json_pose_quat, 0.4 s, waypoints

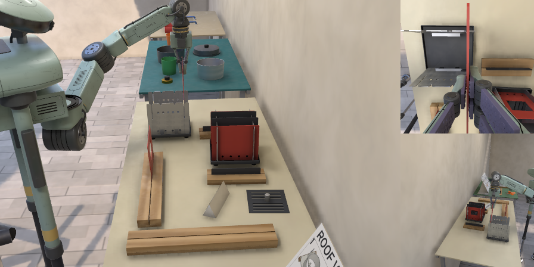R 762 202 274, 1 0 -100, 89 -46 1, 2. Base. Camera -16 -1260 805, 45 77 -45, 86 -51 -2
{"arm": {"position": [0.762, 0.202, 0.274], "rotation": [0.004, 0.855, 0.519, 0.003], "gripper": 0.002}, "base": [0.000, 0.000, 0.000]}

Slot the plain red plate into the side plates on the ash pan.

{"arm": {"position": [0.762, 0.201, 0.184], "gripper": 0.000}}
